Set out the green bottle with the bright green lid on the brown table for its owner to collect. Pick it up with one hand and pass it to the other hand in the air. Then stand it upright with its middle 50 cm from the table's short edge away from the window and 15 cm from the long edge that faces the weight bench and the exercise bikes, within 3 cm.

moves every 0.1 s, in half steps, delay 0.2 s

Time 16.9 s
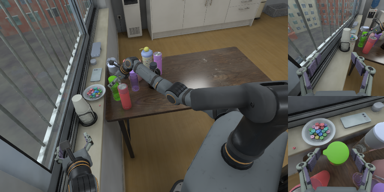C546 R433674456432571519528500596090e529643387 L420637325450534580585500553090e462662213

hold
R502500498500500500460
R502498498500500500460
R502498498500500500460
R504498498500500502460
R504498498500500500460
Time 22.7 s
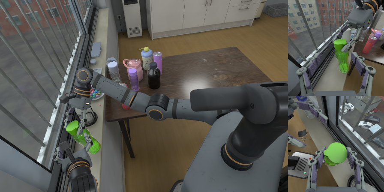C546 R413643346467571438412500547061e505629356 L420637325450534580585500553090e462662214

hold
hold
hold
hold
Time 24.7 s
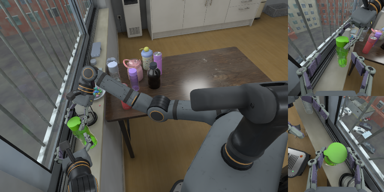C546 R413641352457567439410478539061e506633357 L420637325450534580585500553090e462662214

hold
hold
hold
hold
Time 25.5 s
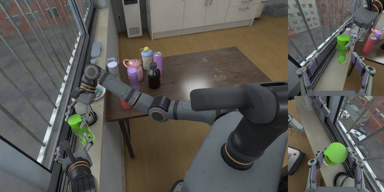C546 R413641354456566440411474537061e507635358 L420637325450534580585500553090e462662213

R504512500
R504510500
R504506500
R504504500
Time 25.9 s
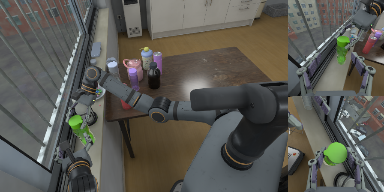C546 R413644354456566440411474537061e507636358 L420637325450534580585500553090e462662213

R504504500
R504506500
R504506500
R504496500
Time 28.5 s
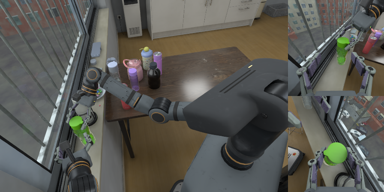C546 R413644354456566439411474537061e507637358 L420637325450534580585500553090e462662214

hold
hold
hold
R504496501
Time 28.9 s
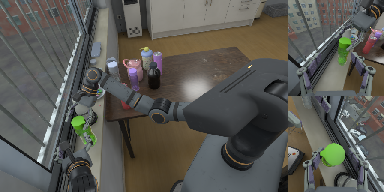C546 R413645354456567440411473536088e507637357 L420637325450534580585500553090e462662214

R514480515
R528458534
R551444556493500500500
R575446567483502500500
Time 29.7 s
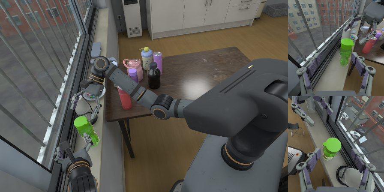C546 R424636364454560435412476540090e513643366 L420637325450534580585500553090e462662213

R607572514450500492500
R611580509452500488500
R590566507464498489500
R559542502477498491500
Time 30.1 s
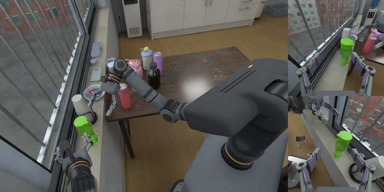C546 R440645368454543423412490547090e526660370 L420637325451534580585500553090e462662213

R527518500
hold
hold
hold
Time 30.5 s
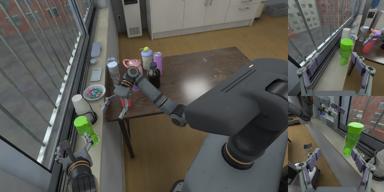C546 R449651369456535417412500547090e533666370 L420637325450534580585500553090e462662214

hold
L508502510500502500500
L510506524502506501500
L515508538502508501500
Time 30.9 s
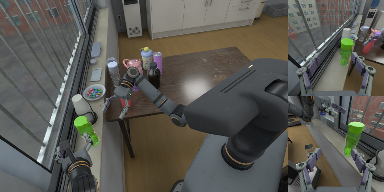C546 R449652369456535417412500547090e533665370 L420637325450534580585500553090e463663215

L517508546502508501500
L519508553500508500500
L519510557500508500500
L514512564498508499500
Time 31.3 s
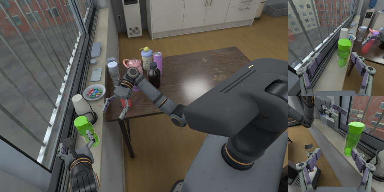C546 R449652369456535417412500547090e532665370 L422639332454533582587500549090e472679235

L508516572
L492524585498504499500
L478530594
L470530589
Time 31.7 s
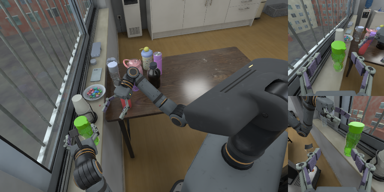C546 R449652369456535417412500547090e533665370 L423641342457534584589500546090e486685262

L471526573
L481516545
L491508520
L497502505
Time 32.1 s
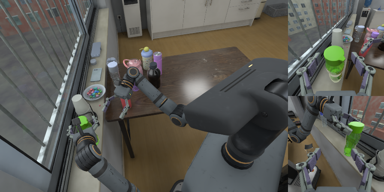C546 R449652369456535417412500547090e533666370 L418646355458535584589500545090e491683277

hold
hold
hold
L498498496500500500460
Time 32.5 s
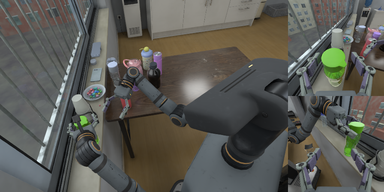C546 R449652369456535417412500547090e533666370 L417647357457534584589500545090e491683277

L496498495500500500460
L496498495500500500460
L498498496500500500460
L500498497500500500460
L501496498500500500460
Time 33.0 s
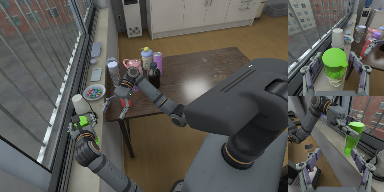C546 R449652369456535417412500547090e533665370 L417647357458535584589500545069e490683276

L501498498500500500490
L501498498500500500490
L501498498502500501490
hold
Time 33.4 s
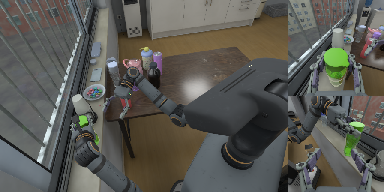C546 R449652369456535417412500547090e533665370 L417647357458535584589500545055e490683276

hold
hold
hold
hold
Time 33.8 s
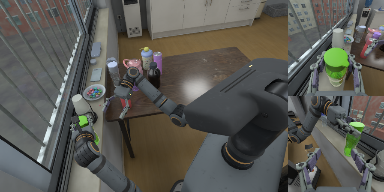C546 R449652369456535417412500547090e533665370 L417647357458534584589500545055e490683276

L502496501
hold
hold
L503496500500500500500
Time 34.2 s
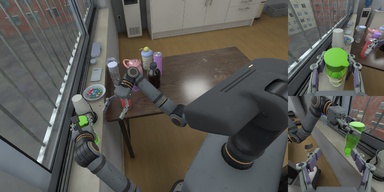C546 R449652369456535417412500547090e533665370 L417647357458534584589500545055e490683276

hold
hold
hold
L503468500
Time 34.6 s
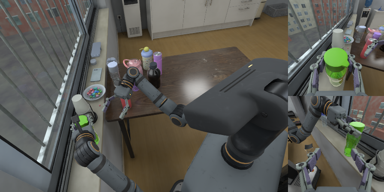C546 R449652369456535417412500547090e533665370 L417647357458534584589500545055e490683276

L510442500500504500500
L538430498500516500500
L567440495500528500500
L591462493500538500500
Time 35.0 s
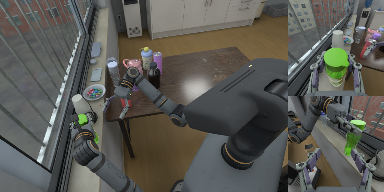C546 R449652369456535417412500547090e533666370 L417642357458534584590500544055e487681279

L599482491500542500500
L599496491500542500500
L589504491500540500500
L563504493500528500500
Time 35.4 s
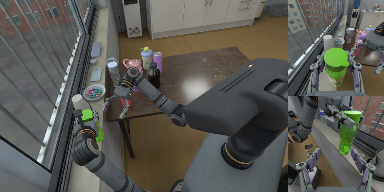C546 R449652369456535417412500547090e533666370 L430636356475534590596500527055e487681278

hold
L517500497500508500500
hold
hold
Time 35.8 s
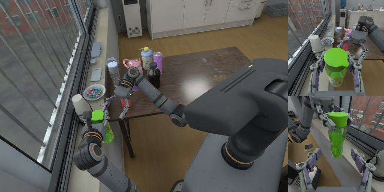C546 R449652369456535417412500547090e533665370 L440637355488534593599500513055e488682277

hold
R486512468
R470524438
R459532415
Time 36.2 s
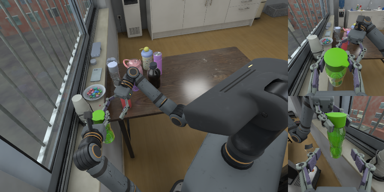C546 R449652369456535417412500547090e532666370 L440637355489535593599500512055e488682276

R457532411
R463528423
R472522439
R483514461
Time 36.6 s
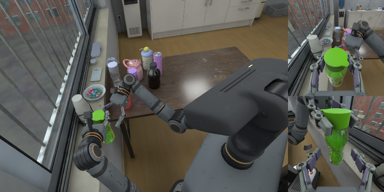C546 R443657357456535417412500547090e528669359 L440637355489535593599500512055e488682276

R492506480
hold
hold
hold
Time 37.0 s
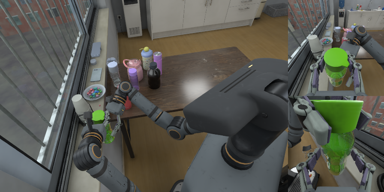C546 R440659351456535417412500547090e527669355 L440637355489534593599500512055e488682276

hold
hold
R501498498
R500498497
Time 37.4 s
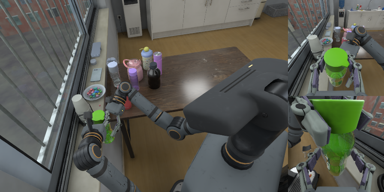C546 R440659351456535417412500547090e527669355 L440637355489534593599500512055e488682276

hold
hold
hold
hold
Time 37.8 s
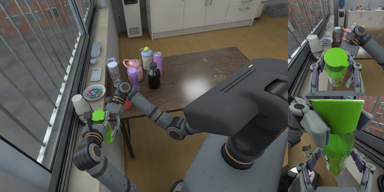C546 R439659350456535417412500547090e527669354 L440637355489535593599500512055e488682276

R503498500499500502460
R503498500499500502460
R503498500500500500460
R503498500500500500460
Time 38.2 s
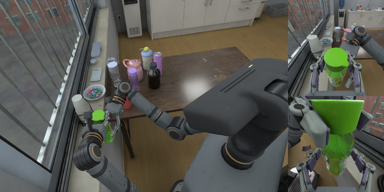C546 R439659350456534417412500547087e527669354 L440637355489535593599500512055e488682276

R501498498500500500460
R502498497500500500460
R502498497500500500490
R504498498500500500490
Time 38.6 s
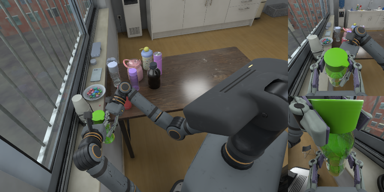C546 R439660351456534417412500547059e527669355 L440637355489535593599500512055e488682276

R503498500502500501490
hold
hold
hold
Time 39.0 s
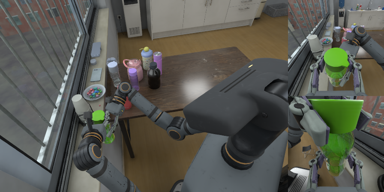C546 R439659351456534417412500547058e527669354 L440637355489535593599500512055e488682276

hold
hold
L501498498500500500535
hold
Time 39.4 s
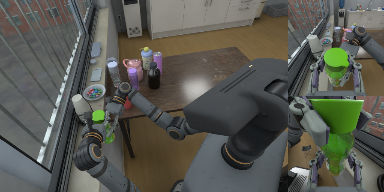C546 R439660351456534417412500547058e527669355 L440637355489534593599500512055e488682276

hold
hold
L503498500
hold
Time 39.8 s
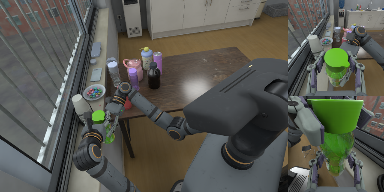C546 R439660351456535417412500547058e527669354 L440637355489534593599500512076e487682276

hold
hold
L504492483
L508482457
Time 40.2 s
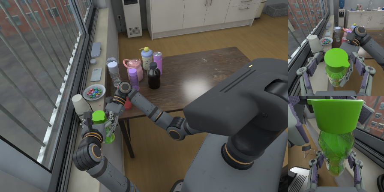C546 R439660351456535417412500547058e527669354 L440637355489535593599500512090e488682276

L509474435
R502496497 L510472426
R509498511500510500500 L509474431
R521500537498530499500 L508478440
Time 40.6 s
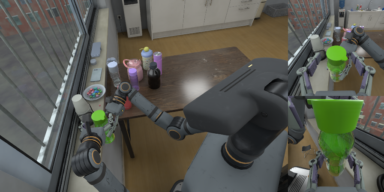C546 R439660351456534417412500547058e527669354 L441634347488534593599500512090e479682264

R535502561498548499500 L510480448
R545502575500558500500 L512480455
R550502579500562500500 L512484465
R551500577500564500500 L509490477500502500500
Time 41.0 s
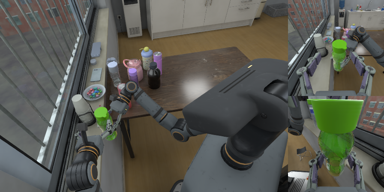C546 R443660358440535428423500564058e536676355 L442631338488535593599500512090e466676240

R551502577499564502500
R554502577499564502500
R555502578500564503500
R560502578502564501500
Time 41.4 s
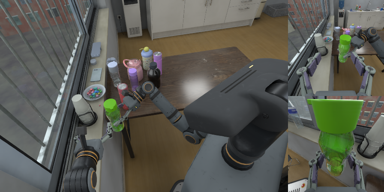C546 R451661371419535453451501587058e552684355 L442630336489535593599500512090e462670230

R561500577502566501500
R564502576500566500500
R567502579500566500500
R571504579502566501500
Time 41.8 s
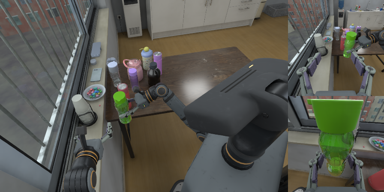C546 R460661383408535485484501599058e570687356 L442629336489535593599500511090e462670230

R575504582502566501500
R579504582502566501500
R584506583502566501500
R588506584502566501500
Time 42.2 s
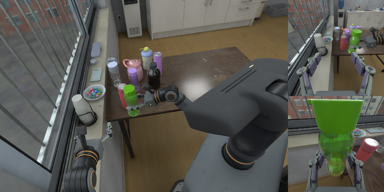C546 R472662396408535518520501598058e586686358 L442630336489535593599500511090e462670230

R594508585502566501500
R600510584502568501500
R604512585502568501500
R608514586503568500500
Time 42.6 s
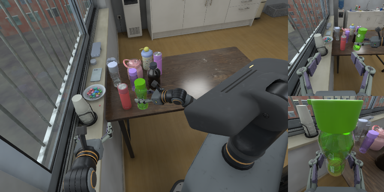C546 R486664409420535549552501585058e601681361 L443629336489535593599500511090e462670230

R613514586503568500500
R618516585503570500500
R622518583503570500500
R626518581503570500500
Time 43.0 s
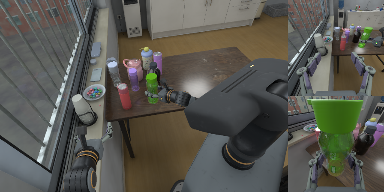C546 R502667422442535574579501562058e611673366 L443630336489535593599500511090e462670230

R630520579503570500500
R633520578503568500500
R637522576503568500500
R638522575503568500500
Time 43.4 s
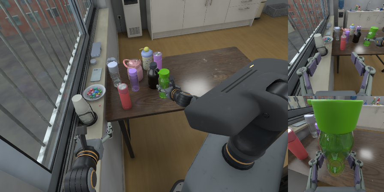C546 R521671435472535589596501530059e616666372 L443630336489535593599500511090e462670230

R640522571501570498500
R642522570501570498500
R644520567501570498500
R648520564501570498500
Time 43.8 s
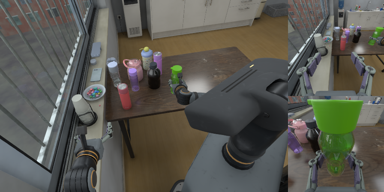C546 R542675447505535594600500494059e619656380 L443630336489535593599500511090e462670230

R652520562500568500500
R656520560500568500500
R657520558501566498500
R659520555501566498500
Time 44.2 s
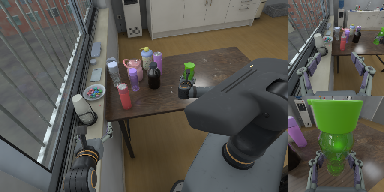C546 R568680458542535584589501455059e620645387 L443629336489535593599500511090e462670230

R658526550501560498500
R653538543501550498500
R622550532500536500500
R573558517
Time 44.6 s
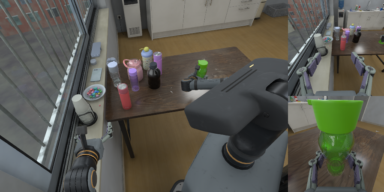C546 R589685466564534569573500432059e620638390 L443630336489535593599500511090e462670230

R529552503500510500500
R507534497
hold
hold
